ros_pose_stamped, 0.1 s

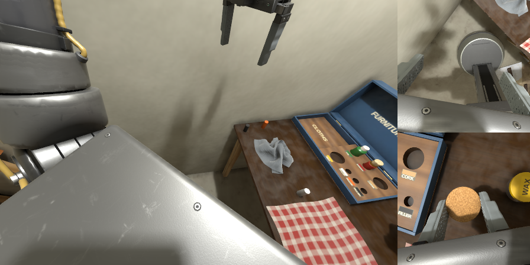R 498 -528 106, 47 -17 -87, -34 -94 0, 45. L 441 149 452, 0 0 -100, -34 -94 0, 110. Head 35 55. Camera 110 41 590, 47 33 -82, 57 -82 0
right_pose: {position: {x: 0.4982, y: -0.5280, z: 0.1057}, orientation: {x: 0.952, y: -0.165, z: 0.254, w: 0.043}}
right_gripper: {position: 0.0446}
left_pose: {position: {x: 0.4405, y: 0.1493, z: 0.4520}, orientation: {x: -0.985, y: 0.172, z: 0.000, w: 0.001}}
left_gripper: {position: 0.1100}
head: {pan: 0.610, tilt: 0.960}

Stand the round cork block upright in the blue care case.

right_pose: {position: {x: 0.5445, y: -0.5121, z: 0.1059}, orientation: {x: 0.955, y: -0.145, z: 0.254, w: 0.038}}
right_gripper: {position: 0.0397}
left_pose: {position: {x: 0.4400, y: 0.1494, z: 0.4522}, orientation: {x: -0.985, y: 0.172, z: 0.000, w: 0.000}}
